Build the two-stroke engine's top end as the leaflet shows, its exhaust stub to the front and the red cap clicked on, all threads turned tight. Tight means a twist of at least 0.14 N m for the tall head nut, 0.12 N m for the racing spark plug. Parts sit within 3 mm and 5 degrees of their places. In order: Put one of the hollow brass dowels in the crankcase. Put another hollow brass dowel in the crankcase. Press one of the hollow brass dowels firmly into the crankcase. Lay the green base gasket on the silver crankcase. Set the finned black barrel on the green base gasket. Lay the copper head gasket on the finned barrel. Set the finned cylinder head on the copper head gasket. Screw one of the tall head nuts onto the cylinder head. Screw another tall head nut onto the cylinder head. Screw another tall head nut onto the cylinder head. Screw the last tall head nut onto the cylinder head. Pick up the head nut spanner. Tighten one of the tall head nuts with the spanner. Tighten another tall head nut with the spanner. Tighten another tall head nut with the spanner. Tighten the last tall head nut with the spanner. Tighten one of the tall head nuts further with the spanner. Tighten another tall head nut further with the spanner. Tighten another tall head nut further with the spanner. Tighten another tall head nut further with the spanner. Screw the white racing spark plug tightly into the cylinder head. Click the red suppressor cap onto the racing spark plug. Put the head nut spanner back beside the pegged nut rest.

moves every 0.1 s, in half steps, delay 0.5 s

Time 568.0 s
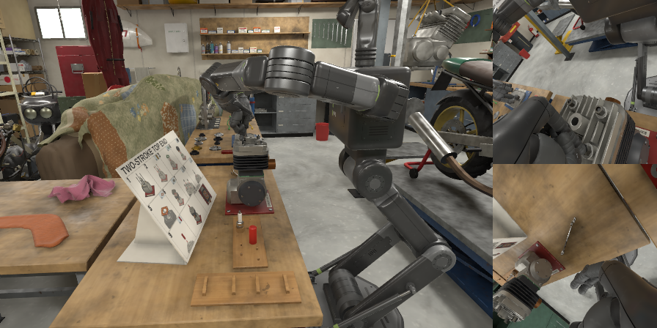C520 R496559582525500403497600500066t515506624i524587625m506588626r490540566l479539559e563523637 L495561489498600501435500424000t521457581i518459622m506457575r490460566l478462560e522507409

L491540496498542496500i497484506
L487538498498510496500i497481507
Li496480508
Li496479508
Re502500501 L492540497499522497500i496479507e498502518
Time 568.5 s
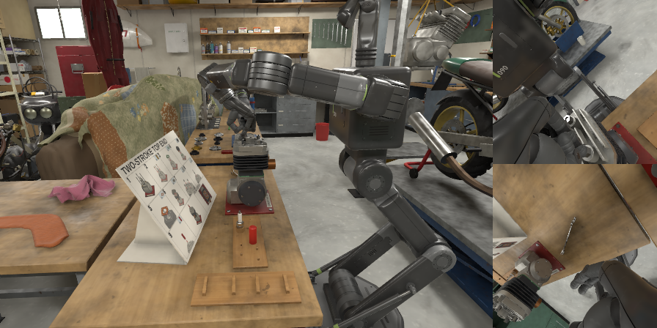C520 R497559582525500403497600500066t515506624i524587625m506588626r490540566l479539559e562523637 L497561489498600501402498519000t521457581i519463620m506457575r490460566l478462560e513509431

L494542498499558497500i496478507e497494532
L497544498497570498500i497479506e496496538
L498544499497548498500i496478506
L497540501498518496500i497479505
Li497479505
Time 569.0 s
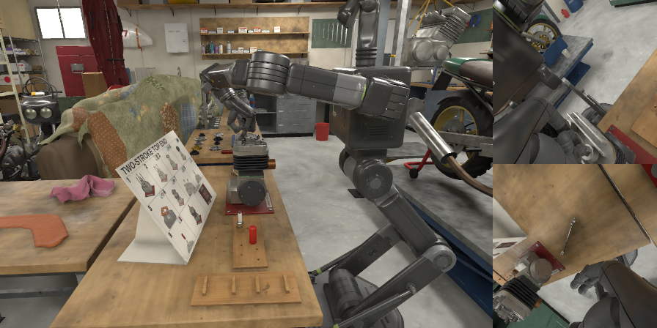C520 R496559582525500403497600500066t515506624i524587625m506588626r490540566l479539559e562523637 L496561488499600501404499528000t521456580i519461621m506457575r490460566l478462560e513509435

Li496478505
L498538499i496477505
L498520499
L498500499503500495500i496476505
L497486493511492491500i496475505
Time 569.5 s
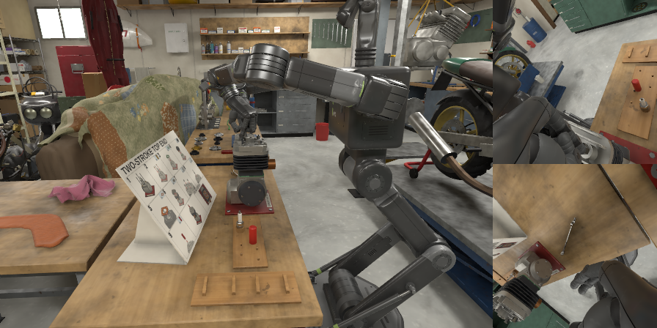C520 R496559582525500403497600500066t515506624i524587625m506588626r490540566l479539559e562523637 L496561488498600500419499559000t521457581i518458622m506457575r490460566l478462560e513505440

L500478486521480483500i496475504e506502463
L503478475535468478500i497477503
L503486471545460477500i499496501
L498496472550458476500i501508499
L495500475552456480500i502511498e519544409
L495500475555456484500i501509498e532544401
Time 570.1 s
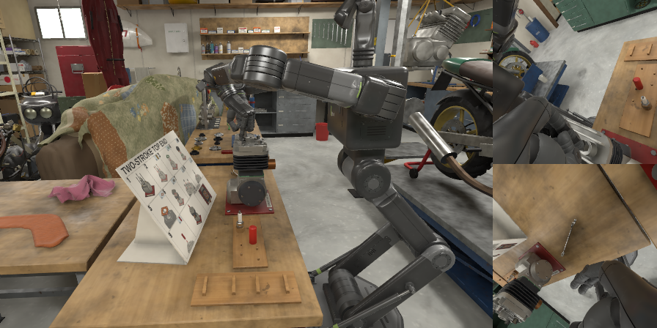C520 R495560583525500403498600500066t515506624i524587625m506588626r490540566l479539559e563523637 L494560489501600504418499557000t521456580i517450625m506457575r490460566l478462560e513505439

L500500476554458488500i501507498
L502500479549462492500i501506498e543560408
L502510487542466495500e537574428
L499516502526478498500i500503499e520566463
L498518513i500501500e506542492
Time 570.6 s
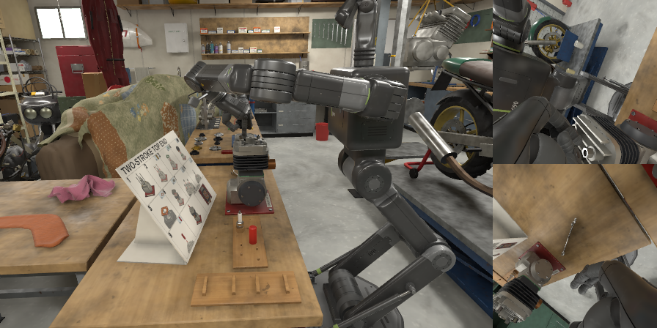C520 R495559582525500403498600500066t515506624i524587625m506588626r490540566l479539559e563523637 L494558484511590542404500527000t521456580i516445627m506457575r490460566l478462560e516512421

L500514514503500499500
hold
hold
hold
hold
